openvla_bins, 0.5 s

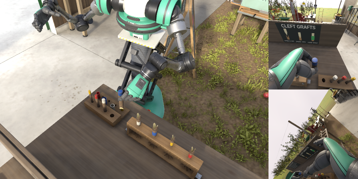R -428 -346 1051, 66 52 -54, -74 54 -39, 96, tips 15 -12 123, 21 106 124, 4 106 125, -13 107 122, -28 104 102. L -56 28 936, -58 42 70, 28 -70 65, 7, tips 15 -32 124, 15 -63 125, 6 -45 63, -10 -43 56, -22 -42 51. Base. Camera 953, 0 -69 -73

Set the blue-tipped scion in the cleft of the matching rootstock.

128 128 128 128 128 128 255 128 128 128 128 128 128 128 128 128 128 128 128 128 128 128 161 124 89 128 78 74 0 128 128 128 128 128 128 128 128 128 128 128 128 128 128 128 128 128 128
